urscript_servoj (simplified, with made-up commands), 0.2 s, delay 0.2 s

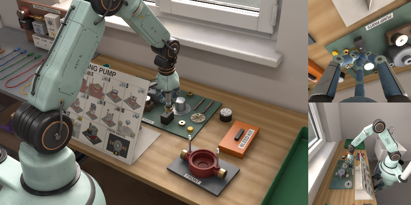R joints 7 29 106 6 34 -48, 477 -52 97, 5 4 -100, 81 58 6, 1, tips 0 -9 146, 7 5 146, -7 5 146. Torso joints 280. Base. Camera -443 -704 936, 63 50 -59, 57 -82 -7
servoj([0.1270, 0.5143, 1.8545, 0.1088, 0.5990, -0.8373])
rq_move(254)
set_thumb([0.000, -0.009, 0.146])
set_index([0.007, 0.005, 0.146])
set_middle([-0.007, 0.005, 0.146])
set_torso([0.280])
set_base([0.000, 0.000, 0.0000])

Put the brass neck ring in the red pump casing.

servoj([0.3839, 0.4758, 1.8916, 0.2839, 0.5480, -0.9435])
rq_move(255)
set_thumb([0.000, -0.002, 0.143])
set_index([0.001, -0.001, 0.142])
set_middle([-0.001, -0.001, 0.142])
set_base([0.000, 0.000, -0.0001])
